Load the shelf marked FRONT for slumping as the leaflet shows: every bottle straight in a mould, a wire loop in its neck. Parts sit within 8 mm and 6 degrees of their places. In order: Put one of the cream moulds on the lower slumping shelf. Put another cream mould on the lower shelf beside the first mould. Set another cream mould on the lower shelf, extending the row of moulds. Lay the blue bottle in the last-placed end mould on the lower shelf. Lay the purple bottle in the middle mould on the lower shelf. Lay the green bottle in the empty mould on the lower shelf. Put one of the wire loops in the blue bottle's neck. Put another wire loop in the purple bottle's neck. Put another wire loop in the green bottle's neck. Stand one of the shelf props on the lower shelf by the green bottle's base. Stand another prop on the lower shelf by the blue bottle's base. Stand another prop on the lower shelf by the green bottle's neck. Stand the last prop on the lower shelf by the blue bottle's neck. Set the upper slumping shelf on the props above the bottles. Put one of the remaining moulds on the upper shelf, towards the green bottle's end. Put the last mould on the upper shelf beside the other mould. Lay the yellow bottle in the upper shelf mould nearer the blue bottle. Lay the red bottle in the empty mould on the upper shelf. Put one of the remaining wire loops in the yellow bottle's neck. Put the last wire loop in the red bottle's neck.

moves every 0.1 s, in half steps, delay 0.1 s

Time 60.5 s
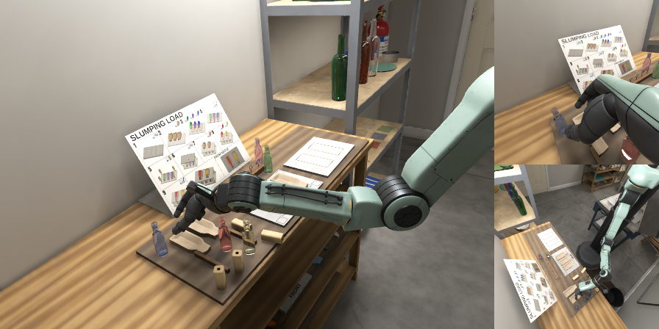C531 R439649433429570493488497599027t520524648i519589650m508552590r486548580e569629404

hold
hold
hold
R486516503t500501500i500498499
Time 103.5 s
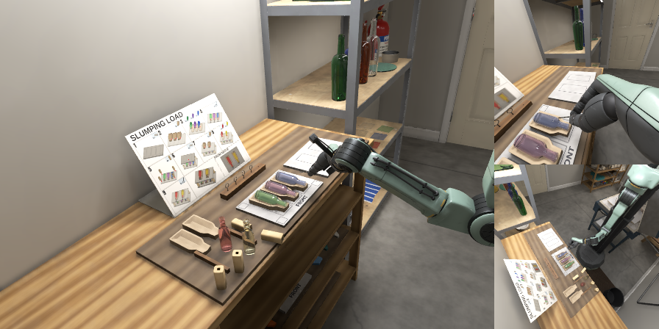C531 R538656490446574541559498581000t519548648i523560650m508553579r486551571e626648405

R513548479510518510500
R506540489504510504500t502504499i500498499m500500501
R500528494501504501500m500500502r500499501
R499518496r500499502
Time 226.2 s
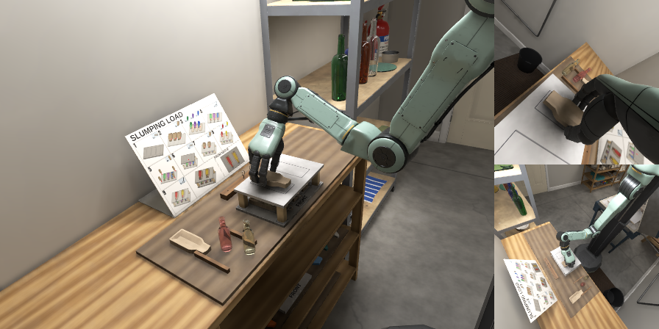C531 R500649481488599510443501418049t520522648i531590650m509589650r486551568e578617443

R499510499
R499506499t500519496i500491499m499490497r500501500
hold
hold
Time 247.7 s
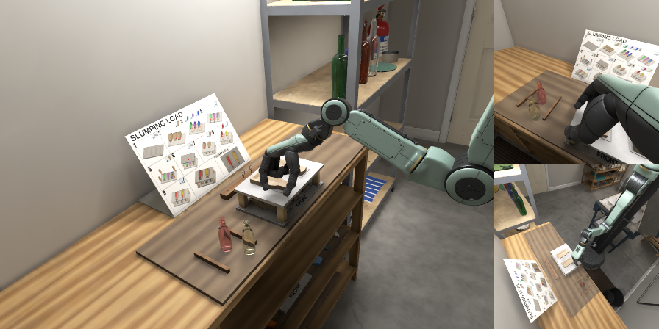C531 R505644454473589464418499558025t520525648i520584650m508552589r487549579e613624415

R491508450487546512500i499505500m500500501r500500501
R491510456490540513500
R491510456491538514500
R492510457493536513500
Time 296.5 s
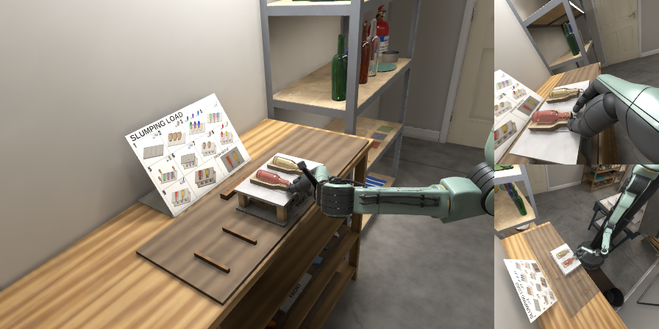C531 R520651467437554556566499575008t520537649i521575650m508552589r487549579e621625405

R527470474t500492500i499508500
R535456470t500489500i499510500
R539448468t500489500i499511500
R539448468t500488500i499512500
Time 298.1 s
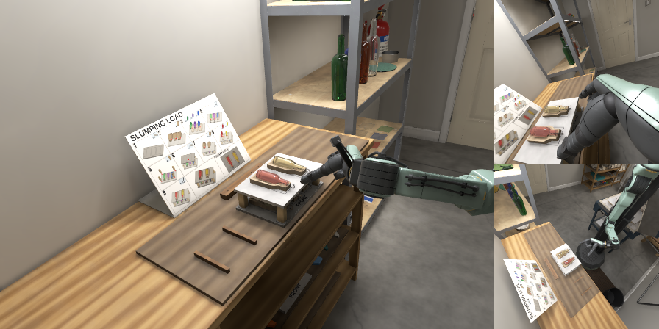C531 R536631455437554556566499575081t519488647i519624649m508552589r487549579e634625406

hold
hold
hold
hold
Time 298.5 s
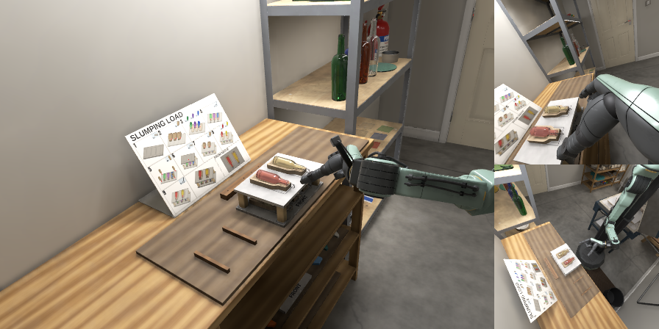C531 R536631455437554556566499575082t519487647i519625648m508552589r487549579e634625406

hold
hold
hold
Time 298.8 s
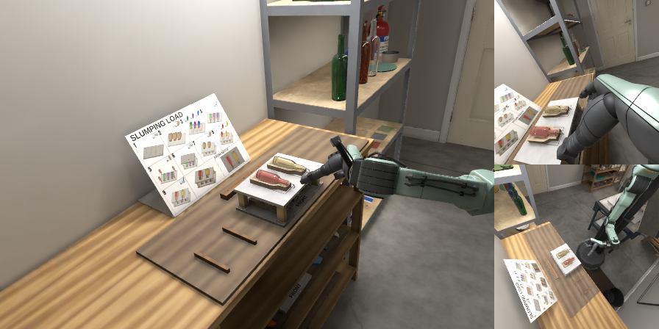C531 R536631455437554556566499575082t519487647i519625648m508552589r487549579e634625406

hold
hold
hold
hold
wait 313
done
